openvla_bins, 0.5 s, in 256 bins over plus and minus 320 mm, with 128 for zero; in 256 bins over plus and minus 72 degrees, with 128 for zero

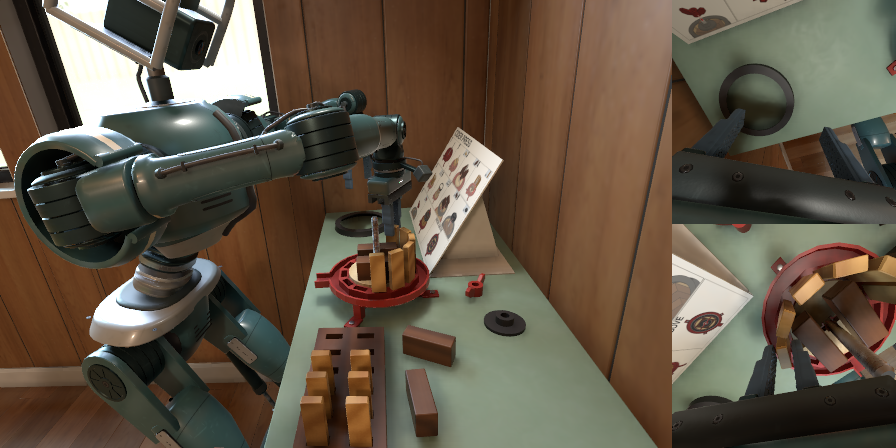R 123 8 864, 10 92 37, -56 36 -75, 20. L 64 -125 1117, 11 92 37, -56 36 -74, 91. Base. Camera 480, -10 -92 -38

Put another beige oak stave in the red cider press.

127 110 117 128 127 128 46 128 128 128 128 128 128 212 128 128 128
